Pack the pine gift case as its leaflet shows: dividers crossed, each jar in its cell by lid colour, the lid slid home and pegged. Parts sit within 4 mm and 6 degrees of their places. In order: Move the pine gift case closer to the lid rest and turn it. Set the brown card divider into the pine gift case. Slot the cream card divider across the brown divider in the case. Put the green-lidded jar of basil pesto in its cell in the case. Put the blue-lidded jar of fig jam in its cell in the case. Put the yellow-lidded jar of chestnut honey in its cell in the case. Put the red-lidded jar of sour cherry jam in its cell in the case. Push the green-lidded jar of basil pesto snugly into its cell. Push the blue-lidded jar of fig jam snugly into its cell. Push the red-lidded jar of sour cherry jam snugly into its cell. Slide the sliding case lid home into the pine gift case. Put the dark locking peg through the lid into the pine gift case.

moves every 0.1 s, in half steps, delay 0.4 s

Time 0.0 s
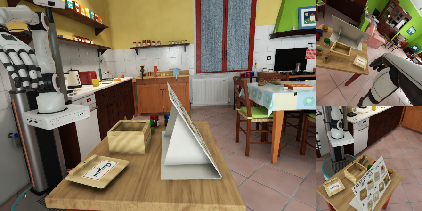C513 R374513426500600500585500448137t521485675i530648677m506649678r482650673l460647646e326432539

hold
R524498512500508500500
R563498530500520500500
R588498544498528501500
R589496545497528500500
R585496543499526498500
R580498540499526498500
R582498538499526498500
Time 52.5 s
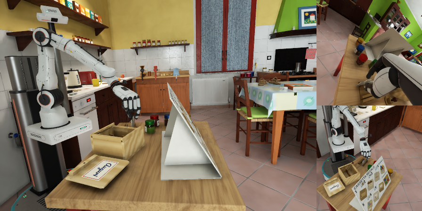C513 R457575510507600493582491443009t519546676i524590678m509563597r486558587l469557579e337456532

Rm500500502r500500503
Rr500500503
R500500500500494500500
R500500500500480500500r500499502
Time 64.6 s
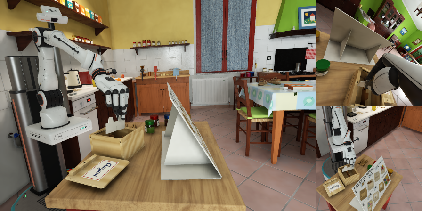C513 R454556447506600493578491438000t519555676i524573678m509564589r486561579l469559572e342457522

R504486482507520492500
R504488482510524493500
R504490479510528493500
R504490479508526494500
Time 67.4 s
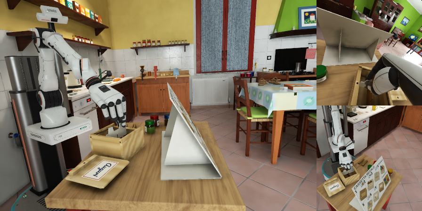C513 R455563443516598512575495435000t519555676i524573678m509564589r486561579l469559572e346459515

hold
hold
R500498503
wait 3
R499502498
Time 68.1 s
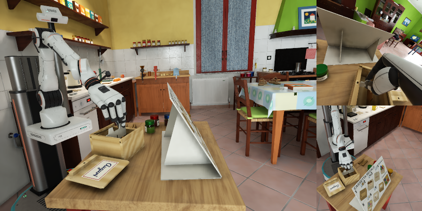C513 R455563443517598513575495435000t519555676i524573678m509564589r486561579l469559572e346459515

R498508497502500499500
R498514497
R497514500502500499500
R498514501
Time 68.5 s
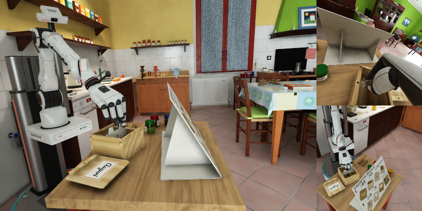C513 R455563443517598513575495435000t519555676i524573678m509564589r486561579l469559572e346459515

R498516501
R498518501
R498520501
R498520501
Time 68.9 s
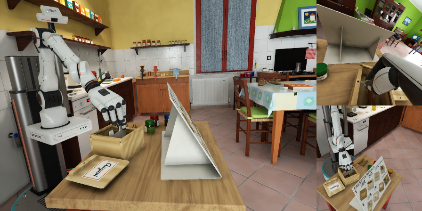C513 R455567443517598514576496435000t519555676i524573678m509564589r486561579l469559572e347460514

R497520500
R498520501
R498518501
R498510501
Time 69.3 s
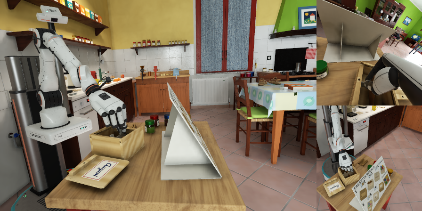C513 R455571443517598514576496435000t519555676i524573678m509564589r486561579l469559572e349460512

hold
hold
hold
Rt503509497i502490496
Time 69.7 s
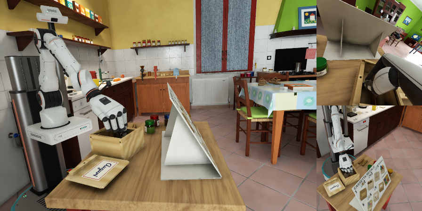C513 R455575443517598514576496435000t519555676i524573678m509564589r486561579l469559572e350461511

Rt499500500i500499500
Rt500499500i500501500
Rt500499500i500501500
Rt501498500i500503500
Rt501499499i499505500
Rt502493499i497518501m500499506r500498505l501498505
Rt503489499i498516498m500499508l500498504
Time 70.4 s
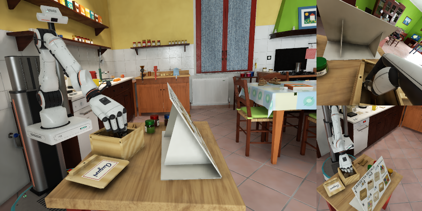C513 R455575443517598514575496435000t518553677i524573678m509564589r486561579l469559572e350461511

Rt503491500i498518498m500498506r500497510l501498508
Rt501498501i499507500m500497507r500499506l501499505
Rt500503501i499501502m500498506r500500505
Ri500497501r500500503l500500502
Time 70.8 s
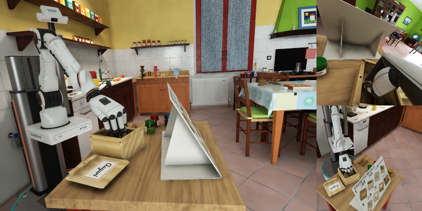C513 R455575443517598514576496435003t519547676i523580679m509563592r486560582l469557574e350461511

Rm500500503r500500503l500500502
Rt500501500m499501503r500500503l500500502
Rr500499502l501500502
Rr500499502l501500502
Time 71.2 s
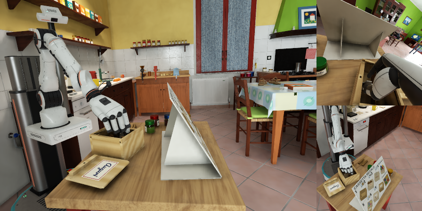C513 R455575443517598514576496435011t521543677i521590679m509560601r486558589l470556580e350461511

Rm500501502
Ri500499500
Rm499501501
R500492500
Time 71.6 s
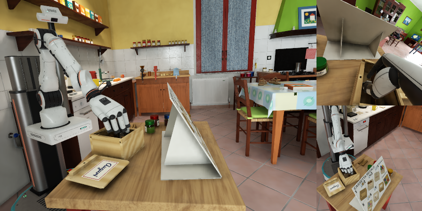C513 R455575443517598514575496435010t521544677i522589678m509561605r486557594l470556584e350461511

R500482500
R498468501i501500500
R498454501
R498440501
R500426500
R497436500
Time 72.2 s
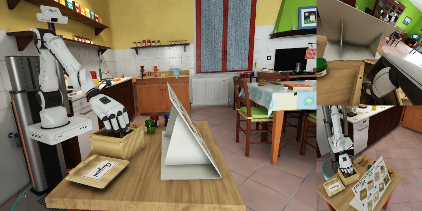C513 R455573443518597514575496434009t521544677i522588678m508562606r486557594l470556584e349460512

R497468500
hold
hold
Rm499500500
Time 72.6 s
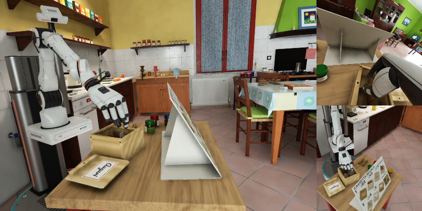C513 R455559443518597513575495434009t521544677i523588678m508562606r486557594l470556584e345458516

Rt500509499i503504500
Ri503506501m500500499
Rt500509499i502509502m501500500
R498498501t501509499i503509502
